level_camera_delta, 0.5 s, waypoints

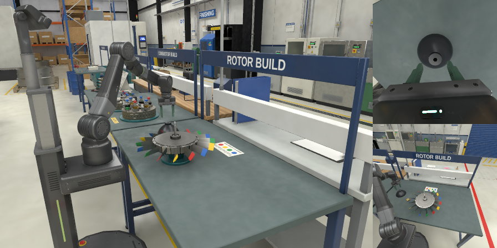R -138 472 1738, 0 100 -1, 98 0 18, 62. Base. Camera 593, -1 29 96, 100 3 0

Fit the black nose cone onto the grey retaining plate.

R502548498500500500500 B500500500
